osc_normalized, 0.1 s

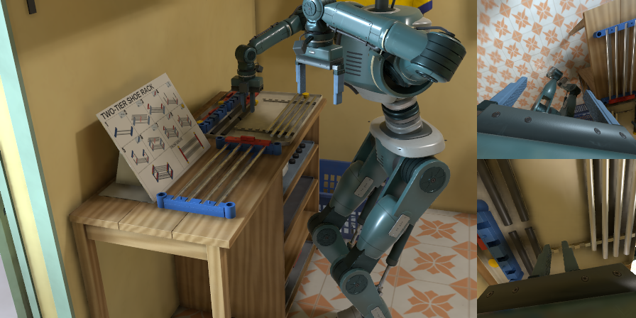R 353 -421 79, 0 0 -100, -86 51 0, 22. L 300 280 352, -1 0 -100, 48 -88 0, 110. Base. Camera 694 1524 784, -14 -90 -42, -98 17 -5

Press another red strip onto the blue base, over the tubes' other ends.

[-0.029, -0.145, -0.005, 0.000, 0.000, 0.000, 0.60, 0.000, 0.000, 0.000, 0.000, 0.000, 0.000, -1.00, 0.000, 0.000, 0.000]
